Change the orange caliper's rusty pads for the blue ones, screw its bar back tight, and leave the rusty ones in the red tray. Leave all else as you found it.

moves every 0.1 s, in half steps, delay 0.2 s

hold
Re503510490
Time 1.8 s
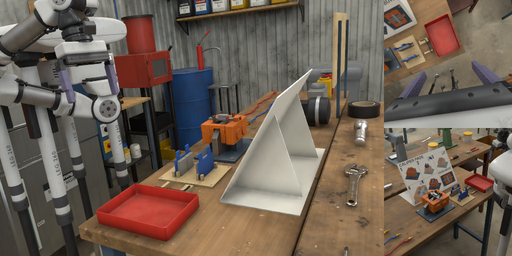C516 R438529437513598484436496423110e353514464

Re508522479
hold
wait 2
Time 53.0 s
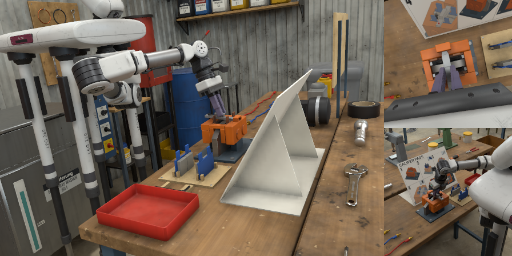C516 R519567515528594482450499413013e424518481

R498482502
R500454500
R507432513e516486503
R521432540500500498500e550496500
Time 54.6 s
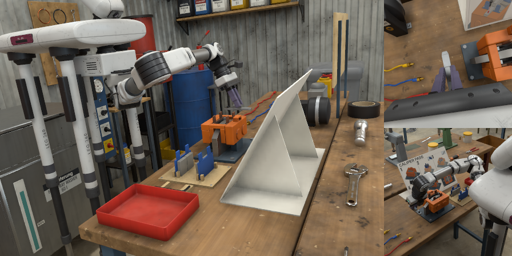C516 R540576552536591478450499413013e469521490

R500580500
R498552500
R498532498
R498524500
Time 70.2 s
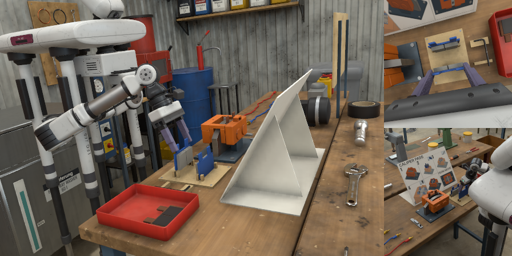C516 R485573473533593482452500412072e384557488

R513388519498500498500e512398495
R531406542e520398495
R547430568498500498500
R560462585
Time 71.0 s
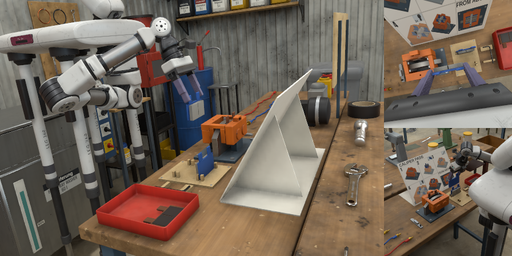C516 R501546496535591480451500413072e401527482

R564500589e587454494
R551512572e579480492
R536526551500500498500e561504490
R518540527e531518490
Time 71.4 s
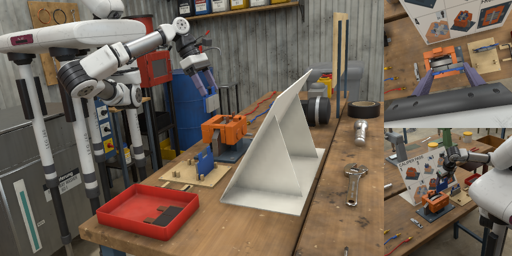C516 R513547514536591479451499413072e418518481

R507542511
R500530502
hold
hold
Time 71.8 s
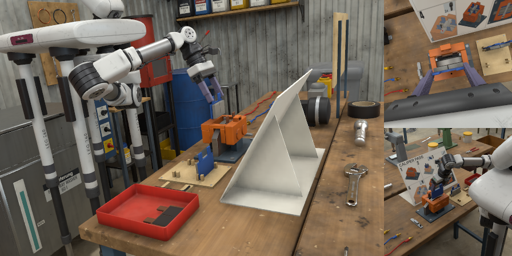C516 R516555517536591479451500413072e422522480

R500496500
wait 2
R500500500
R500506498
R500510498
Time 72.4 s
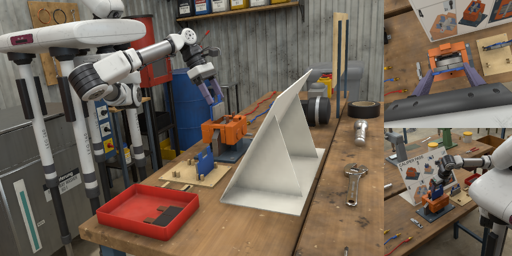C516 R516555517536591479451500413072e422522480

R500510498
R500510500
R500510500
R500510500
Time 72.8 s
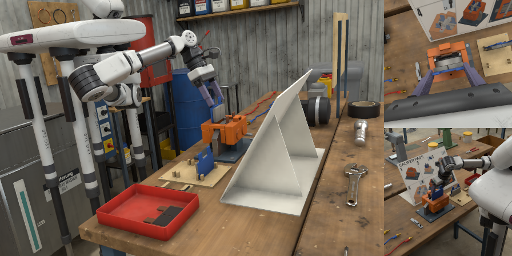C516 R516557517536591479451500413072e421523479

R500510500
R498510502
R498510502
R500510500
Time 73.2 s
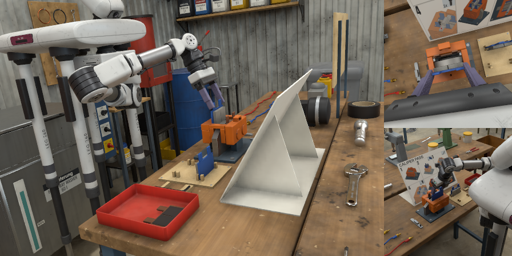C516 R516560517536591479451500413072e421524479

R500510498
R500510500
R500510500
R500510500
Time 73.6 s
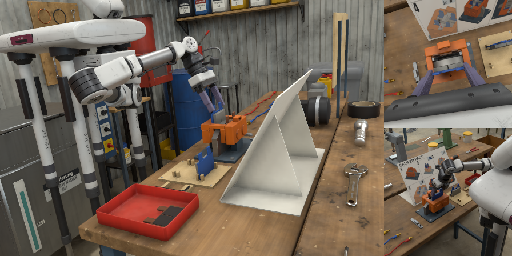C516 R516562517536591479451500413072e421525479

R500510500
R498510500
R498510500
R500510500
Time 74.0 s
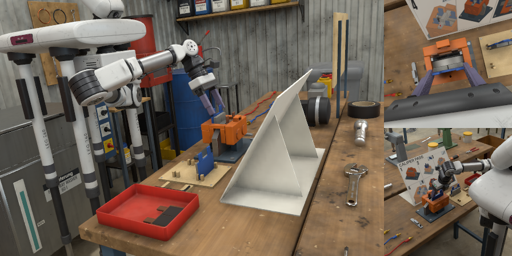C516 R516565517536591480451500413072e421526478

R500510500
R500510502
R498510500
R500510500
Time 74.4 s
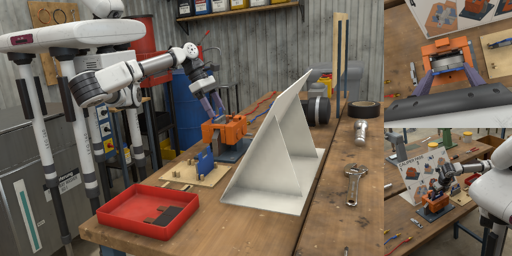C516 R516567517536591480451500413072e421527478

R500510500
R500510500
R498510500
R498508500
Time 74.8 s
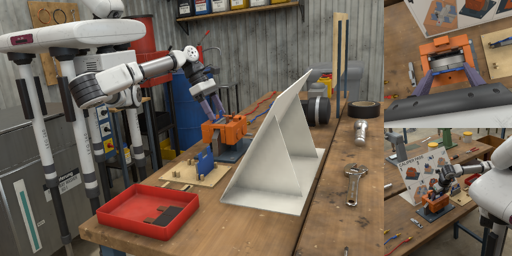C516 R516570517536591479451500413072e421529478

hold
R500500500500500500500
hold
hold
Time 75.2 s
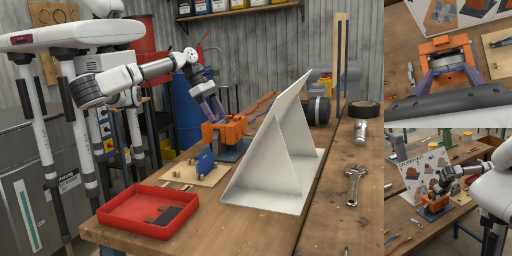C516 R516570517537590479451500413072e420529478

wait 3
R500500500500500500514
hold
R500500500500500502500
hold
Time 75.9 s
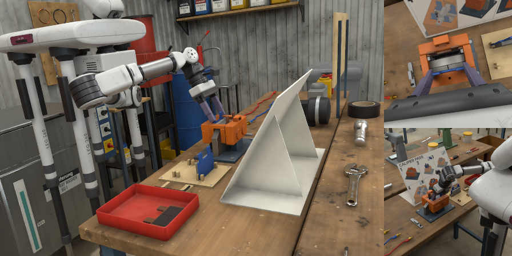C516 R516570517537590479451500413073e420529478

hold
R502484498
R506460496
R525456486
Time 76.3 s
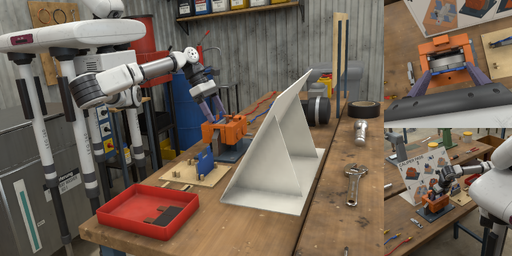C516 R516570517536591479451499413086e421528478

R550470474
R554498470
R540518477
R521530488
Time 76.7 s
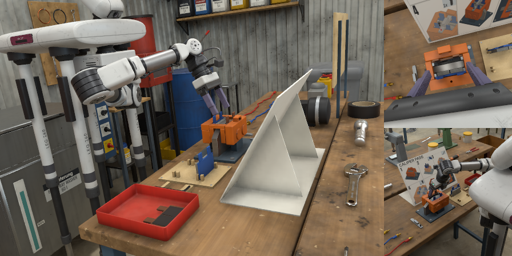C516 R523563513536591479451499413086e426525478

R508536495
R502528498
R500514500
hold
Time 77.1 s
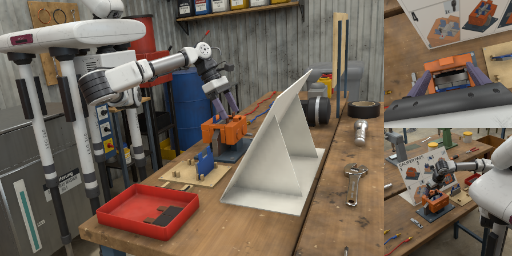C516 R526569511536591479451499413086e428528478

hold
R500500500500500500460
R500500500500500500460
R500500500500500500460
hold
R500500500500500500460
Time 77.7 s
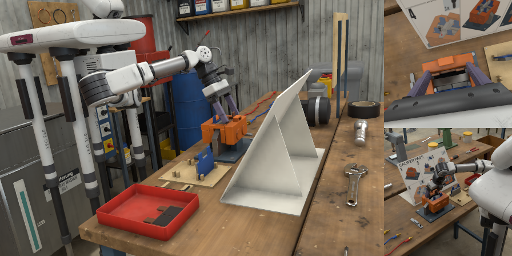C516 R527570511536591479451499413085e428528478

R500500500500500500490
R500498500500500500490
R498480500500500500490
R498454500
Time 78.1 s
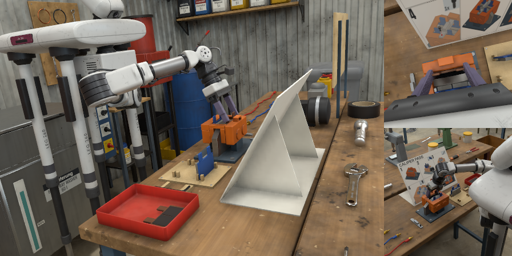C516 R527570511536591479451499413072e428528478

R500434500
R500428500
R493424491
R482420479500498498500
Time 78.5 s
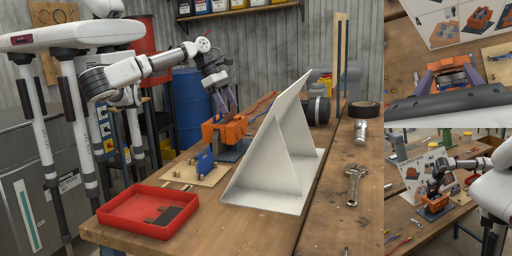C516 R526559511536591479451499413072e428523479

R463440453498498496500
R445472426497500492500
R435496409495502490500e402556497
R431502405495500490500e401558505
